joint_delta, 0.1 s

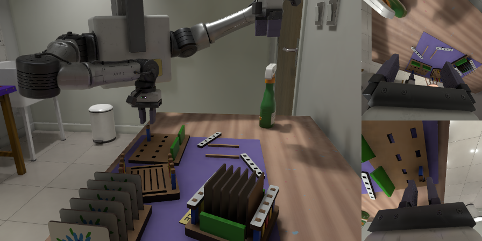R joints 85 22 -97 134 80 -87 147, 302 -36 99, 0 0 -100, -56 -83 0, 24. L joints 131 60 -107 105 114 -103 -63, 450 340 378, 0 0 -100, 95 -31 0, 94. Torso joints 365. Base. Camera 1218 -311 413, -87 38 -32, 41 91 -3

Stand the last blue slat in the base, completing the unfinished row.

R495500496498493502498500 B500500500
